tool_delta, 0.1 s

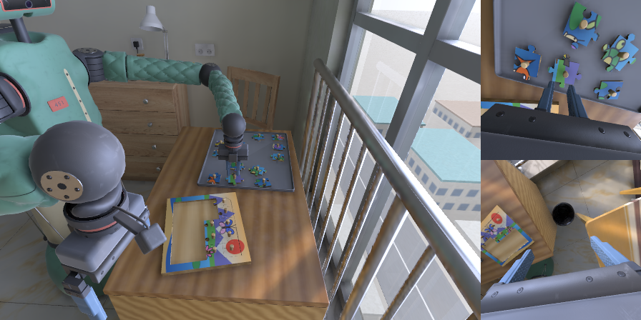R -169 376 238, 0 100 0, -26 0 -96, 110. L -16 643 852, 0 100 0, 100 0 0, 25. Base. Camera 702, 1 56 83, 100 -2 0

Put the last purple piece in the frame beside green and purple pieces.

R500500500 L518505505500500501500 B500500500
